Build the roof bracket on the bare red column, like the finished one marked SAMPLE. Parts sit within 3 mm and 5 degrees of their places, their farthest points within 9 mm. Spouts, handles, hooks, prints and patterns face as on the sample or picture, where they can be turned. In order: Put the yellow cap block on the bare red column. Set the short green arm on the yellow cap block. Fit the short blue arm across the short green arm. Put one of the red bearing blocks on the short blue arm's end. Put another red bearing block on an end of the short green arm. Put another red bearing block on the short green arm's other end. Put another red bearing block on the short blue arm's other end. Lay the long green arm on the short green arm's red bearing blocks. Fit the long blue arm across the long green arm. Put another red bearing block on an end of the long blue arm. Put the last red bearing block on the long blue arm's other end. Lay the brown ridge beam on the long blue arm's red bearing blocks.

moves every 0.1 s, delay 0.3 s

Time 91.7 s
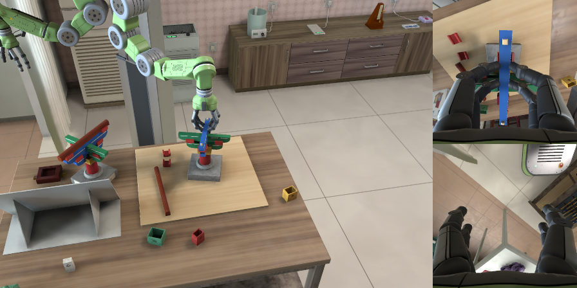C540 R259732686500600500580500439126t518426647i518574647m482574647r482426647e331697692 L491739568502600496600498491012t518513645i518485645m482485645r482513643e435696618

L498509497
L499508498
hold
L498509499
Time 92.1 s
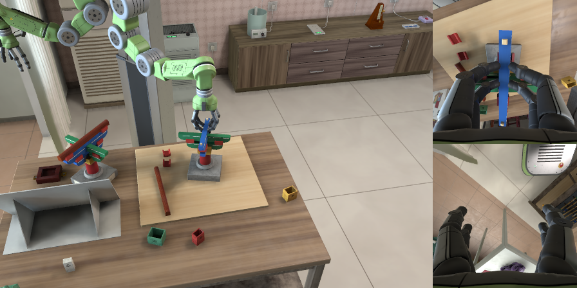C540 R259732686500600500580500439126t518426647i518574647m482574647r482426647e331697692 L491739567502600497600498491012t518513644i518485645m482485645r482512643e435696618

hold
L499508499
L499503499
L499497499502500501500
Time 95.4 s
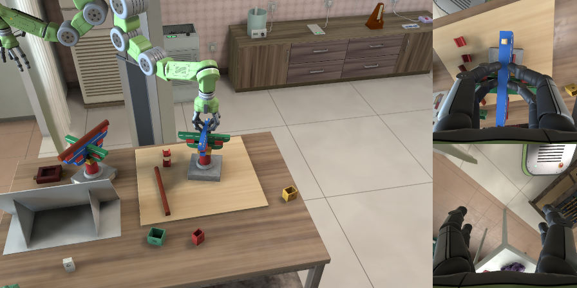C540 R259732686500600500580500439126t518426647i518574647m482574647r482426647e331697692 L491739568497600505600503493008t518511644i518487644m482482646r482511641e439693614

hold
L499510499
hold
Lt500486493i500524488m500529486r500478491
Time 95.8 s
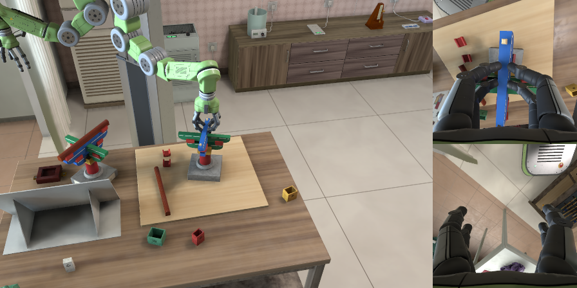C540 R260732685500600500580500439126t518426647i518574647m482574647r482426647e331697692 L491739567496600506600504493008t518511644i518487644m482482646r482511642e439692614

L499505499t500495498i500508497m500511497r500492498
L499501499t500501500i500499500m500500501r500500501
L500500499t500501500m500499500r500501500
L500500500t500502500i500498500m500499499r500502500
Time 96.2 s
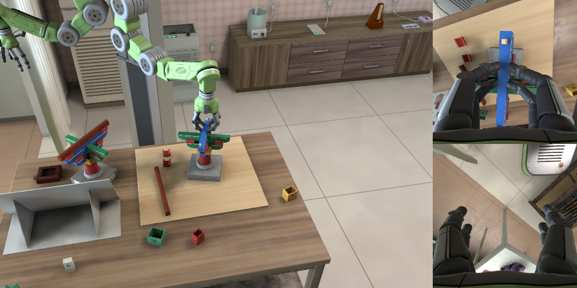C540 R259732686500600500580500439126t518426647i518574647m482574647r482426647e331697692 L491739567496600506600504493008t518511644i518487645m482482646r482511642e439692614

L500494500t500503500i500497500m500499499r500503500
L499486499t500507501i500492501m500495499r500507501
L499483494499500499500t500510502i500490501m500494499r500511503
L498484489497501498500t500509502i500492501m500495500r500510503
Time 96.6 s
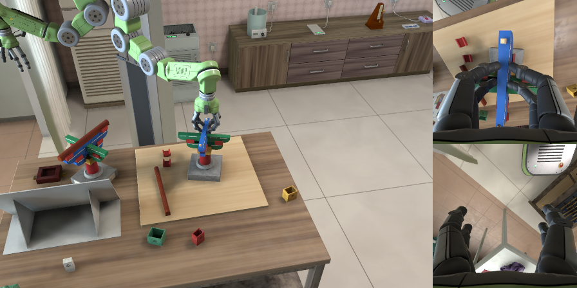C540 R260732685500600500580500439126t518426647i518574647m482574647r482426647e331697692 L491738567495600507600505493012t518513644i518485645m482479647r482513642e439691614

L498486485496501498500t500507502i500495501r500507503
L498490483496501498500i500497501r500504502
L499493487497501498500
L499496493498500499500t500501500
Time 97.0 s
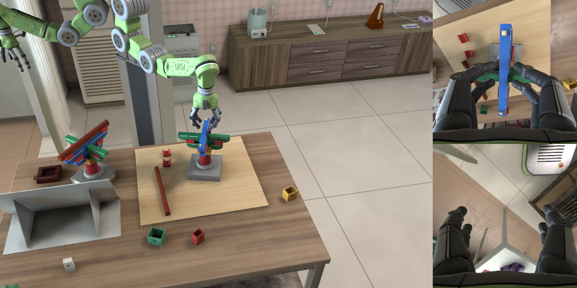C540 R260732685500600500580500439126t518426647i518574647m482574647r482426647e331697692 L490731563498600505600503492031t518523646i518476646m482474646r482523645e439688613

L499497497r500501500
L500498499499500499500
L500499500
hold
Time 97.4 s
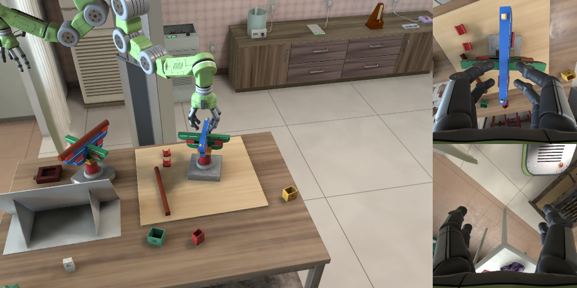C540 R260732685500600500580500439126t518426647i518574647m482574647r482426647e331697692 L490729558500600501600500492036t518526647i518474647m482473647r482525647e439688611

hold
hold
L499503502498500496500t500499500i500501500m500502500r500499500
L497507502496500491500t500495498i500508498m500508498r500493498
L495509503494500489500t500498500i500502500m500502500r500498500
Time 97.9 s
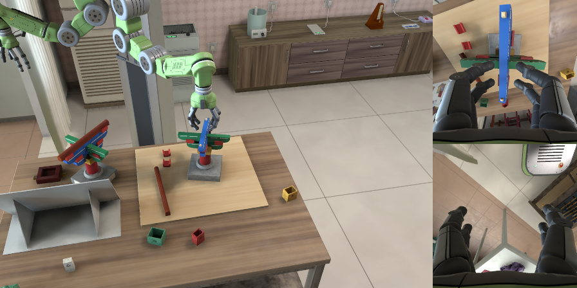C540 R260732685500600500580500439126t518426647i518574647m482574647r482426647e331697692 L490728558501600500600499491036t518526647i518474647m482473647r482526646e439688611

L494509504494500488500t500497499i500505499m500505499r500495499
L495510503494500488500t500493498i500510497m500510497r500490497
L497512502495500489500t500500501i500498501m500499501r500501501
L500512501497500493500
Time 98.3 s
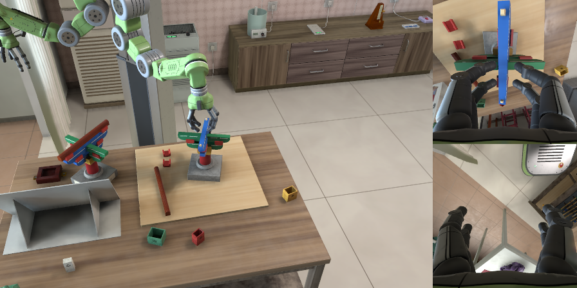C540 R260732685500600500580500439126t518426647i518574647m482574647r482426647e331697692 L489731558511599495599488492028t518523646i518479646m482478646r482522646e434695616

L502510500i500493502
L502507500
L502504500m500499500
hold
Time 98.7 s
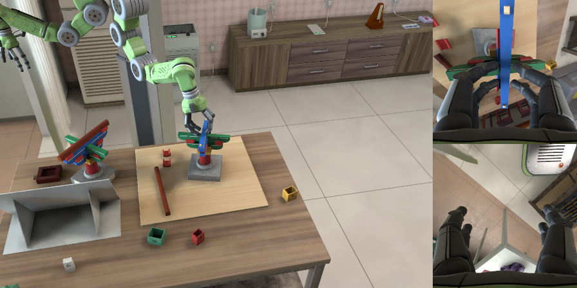C540 R260732685500600500580500439126t518426647i518574647m482574647r482426647e331697692 L488736558526596488596473493026t518521646i518479646m482479646r482521646e427703622

hold
hold
Lt500494500i500505500m500506500r500494500
Li500511500m500511500r500489500
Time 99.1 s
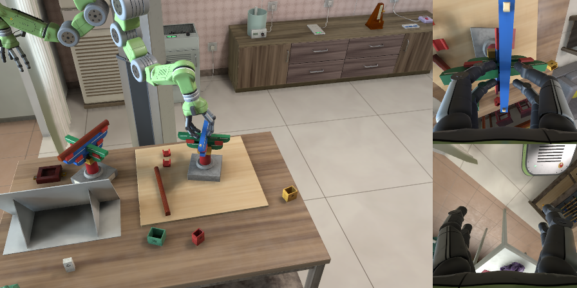C540 R260732685500600500580500439126t518426647i518574647m482574647r482426647e331697692 L489738558527596488596473493030t518523647i518477647m482477647r482523647e427704622

Lt500494500m500505500r500494500
Lt500494500i500505500m500506500r500494500
Lt500496499i500504498m500506498r500494498
Lt500489495i500515493m500518493r500483493
Lt500483491i500525487m500526487r500474487
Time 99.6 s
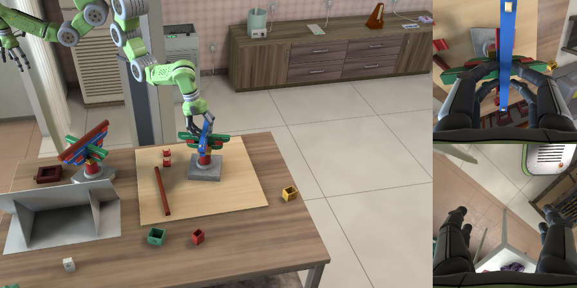C540 R260732685500600500580500439126t518426647i518574647m482574647r482426647e331697692 L489738558527596488596473493017t518517647i518484647m482483647r482517647e427704622

Lt500485493i500523490m500523489r500477489
Li500522490m500523489
Lt500485493i500523489m500524488r500476488
hold
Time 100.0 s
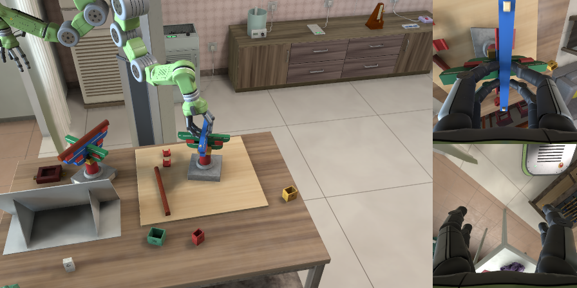C540 R260732685500600500580500439126t518426647i518574647m482574647r482426647e331697692 L489738558526596488596473493014t518515646i518485646m482485647r482515646e427704622

hold
Li500524489m500525488
Lr500475488
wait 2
L500494500501500502500
L501489500501500505500
L502489500502500508500
L503493500504501511500
L503495499505501512500
